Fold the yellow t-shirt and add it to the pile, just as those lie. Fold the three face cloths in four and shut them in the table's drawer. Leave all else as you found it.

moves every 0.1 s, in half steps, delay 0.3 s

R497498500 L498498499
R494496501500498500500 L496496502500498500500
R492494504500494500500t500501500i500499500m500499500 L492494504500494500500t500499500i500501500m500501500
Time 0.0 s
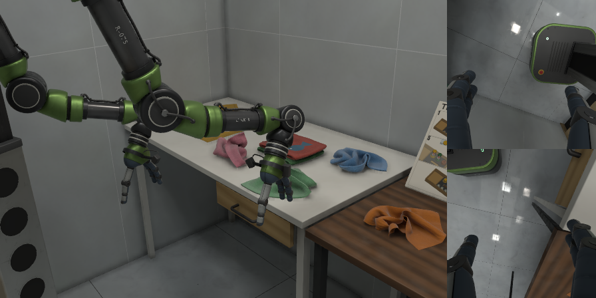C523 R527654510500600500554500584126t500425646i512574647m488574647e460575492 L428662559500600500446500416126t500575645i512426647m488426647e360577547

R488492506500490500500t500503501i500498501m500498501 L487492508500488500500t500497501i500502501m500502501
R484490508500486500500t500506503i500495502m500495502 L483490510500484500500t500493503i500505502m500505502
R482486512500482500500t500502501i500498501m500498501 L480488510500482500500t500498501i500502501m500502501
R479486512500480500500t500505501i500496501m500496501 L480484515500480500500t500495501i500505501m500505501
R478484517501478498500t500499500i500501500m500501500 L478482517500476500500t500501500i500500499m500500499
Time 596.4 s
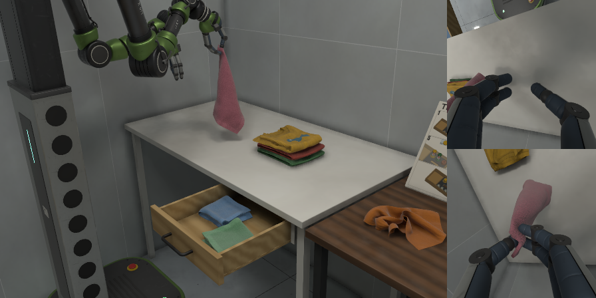C523 R490581695524595519413530460000t500495645i512504646m488505647e436570604 L443612727518595475466530589028t500523646i512478647m488479647e373573672

hold
hold
hold
hold
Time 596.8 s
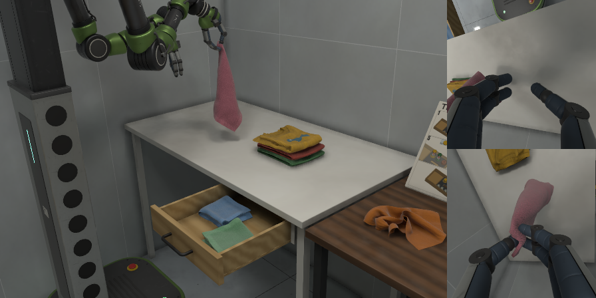C523 R490578695524595519413530460000t500495645i512504646m488505647e436566603 L442609727518595475466530589028t500523646i512478647m488479647e373569671

hold
hold
hold
hold
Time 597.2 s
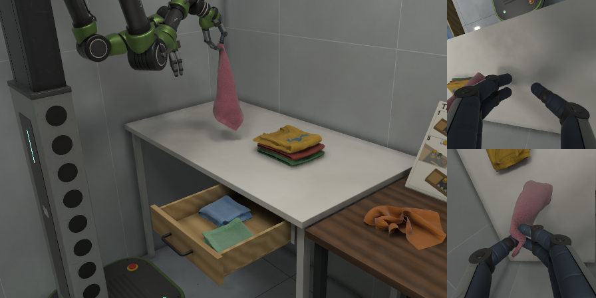C523 R490578696524595519413530460000t500495645i512504646m488505647e436566603 L442609727518595475466530589028t500523646i512478647m488479647e373569671

hold
hold
hold
hold
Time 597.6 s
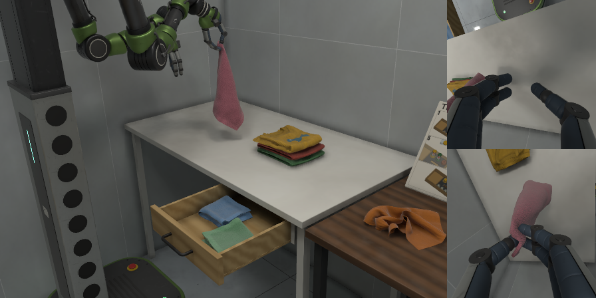C523 R490578695524595519413530460000t500495645i512504646m488505647e436566603 L442609727518595475466530589028t500523646i512478647m488479647e373569671

hold
hold
hold
hold
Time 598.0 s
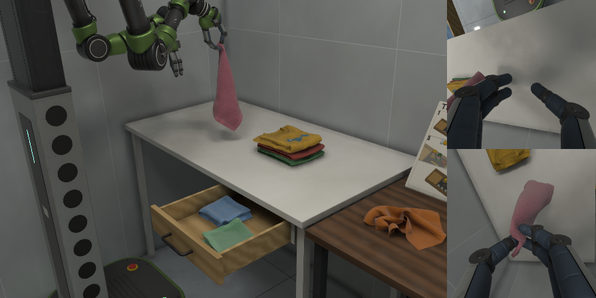C523 R490578696524595519413530460000t500495645i512504646m488505647e436566603 L442609727518595475466530589028t500523646i512478647m488479647e373569671

hold
hold
hold
hold
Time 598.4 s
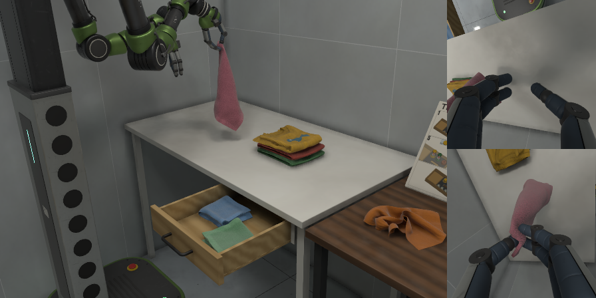C523 R490578696524595519413530460000t500495645i512504646m488505647e436566603 L442609727518595475466530589028t500523646i512478647m488479647e373569671

hold
hold
hold
hold
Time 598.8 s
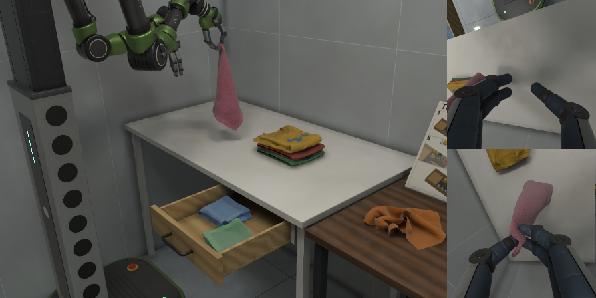C523 R490578696524595519413530460000t500495645i512504646m488505647e436566603 L442609727518595475466530589028t500523646i512478647m488479647e373569671

hold
hold
hold
hold
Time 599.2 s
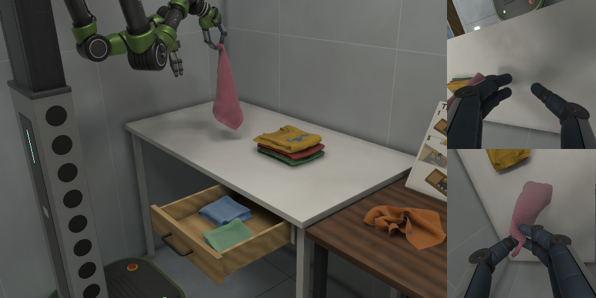C523 R490578696524595519413530460000t500495645i512504646m488505647e436566603 L442609727518595475466530589028t500523646i512478647m488479647e373569671

hold
hold
hold
hold
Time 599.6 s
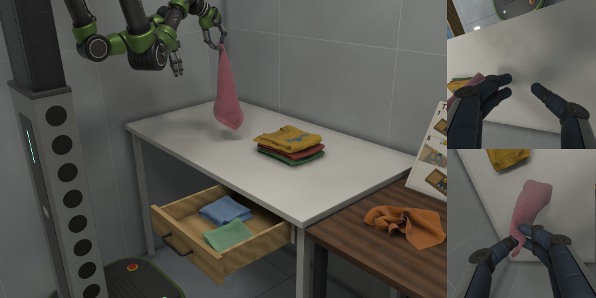C523 R490578696524595519413530460000t500495645i512504646m488505647e436566603 L442609727518595475466530589028t500523646i512478647m488479647e373569671

hold
hold
B503503500
B510512500
B520524499
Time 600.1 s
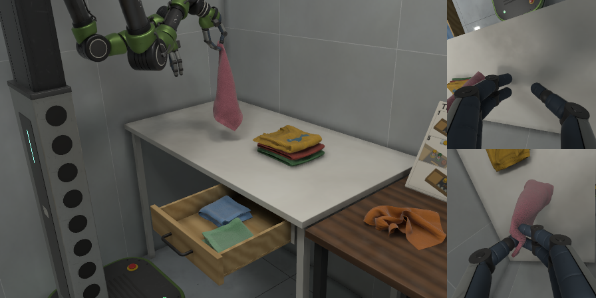C523 R490578696524595519413530460000t500495645i512504646m488505647e436566603 L442609727518595475466530589028t500523646i512478647m488479647e373569671

B528534498
B534540498
B537544498
B537544498
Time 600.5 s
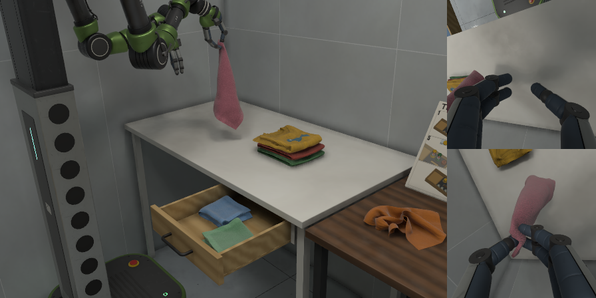C523 R490577702524595520413530460000t500495645i512504646m488505647e436566610 L443608734518595476467529590028t500523646i512478647m488479647e373569678

B533540499
B527532499
B519523499
B509511499
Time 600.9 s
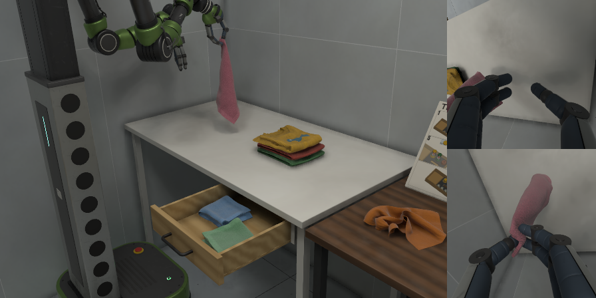C523 R491578730524595518413530460000t500495645i512504646m488505647e437565634 L444610762518595474467530589028t500523646i512478647m488479647e374569703

hold
hold
hold
hold
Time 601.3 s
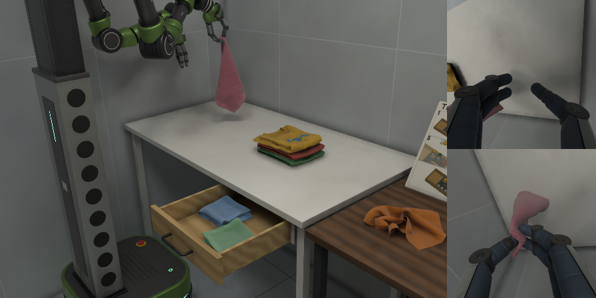C523 R491578740524595518413530461000t500495645i512504646m488505647e437566647 L444609772518595475467530590028t500523646i512478647m488479647e374569716

hold
hold
hold
hold
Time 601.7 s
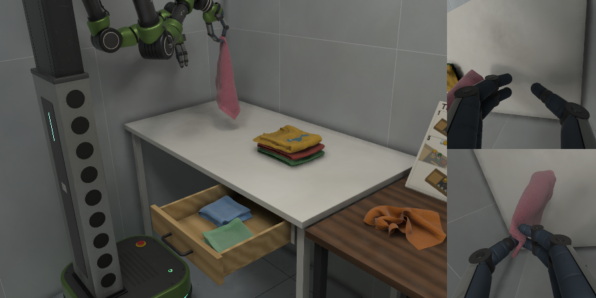C523 R491577738524595519413530461000t500495645i512504646m488505647e437566647 L444608769518595475467529590028t500523646i512478647m488479647e374569716

hold
hold
hold
hold
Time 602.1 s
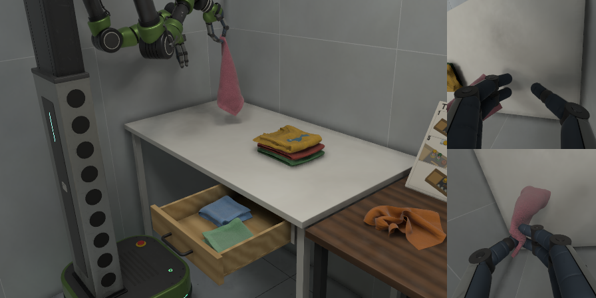C523 R491578739524595519413530461000t500495645i512504646m488505647e437566647 L444609771518595475467530590028t500523646i512478647m488479647e374569716

R500498500
L498504499
Re502510507 L497510498e502512501
R498496496e504518511 L498520496e502522501
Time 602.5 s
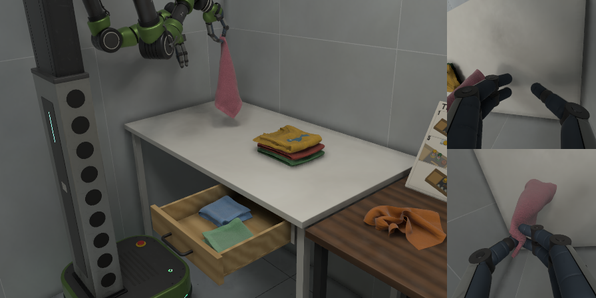C523 R491578739524595519413530461000t500495645i512504646m488505647e437566647 L444609771518595475467530590028t500523646i512478647m488479647e374569716

Re506526515 L498526496e503532502
Re506530518 L500532497e503536502
Re507534521 L500538500e503542502
Re508536522 L500544500e503546502
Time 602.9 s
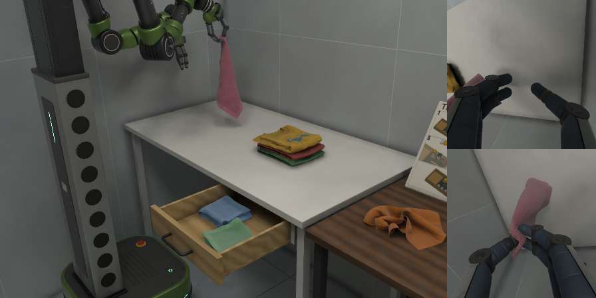C523 R491578739524595519413530461000t500495645i512504646m488505647e437567648 L444612771518595475467530590028t500523646i512478647m488479647e374571716

Re508536525 L498546499e502548501
Re508536525 L500546497e502548501
Re508534525 L498542496e502546501
Re508532522 L500540497e502542501
